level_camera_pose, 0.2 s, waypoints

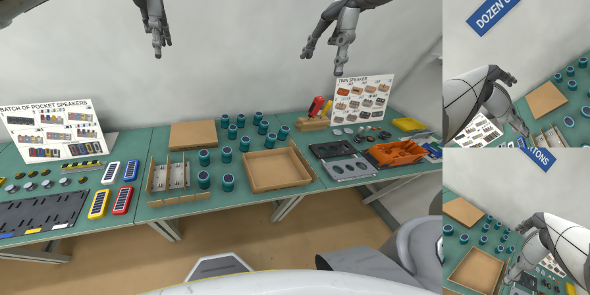R 247 128 408, 0 100 0, -14 0 99, 104, tips 9 -10 133, 26 112 135, 7 113 135, -11 43 71. L -166 119 500, 0 100 0, 14 0 -99, 104, tips 9 10 133, 26 -112 135, 6 -113 135, -11 -43 72. Base. Camera 657, 0 74 67, 100 0 0
R562532352500600500486500599104t500500500i500500500m500500500r500500500 L459530375500600500514500401104t500500500i500500500m500500500r500500500 B500500500

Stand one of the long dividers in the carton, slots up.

Ri499500500 Li499500500 B492443558
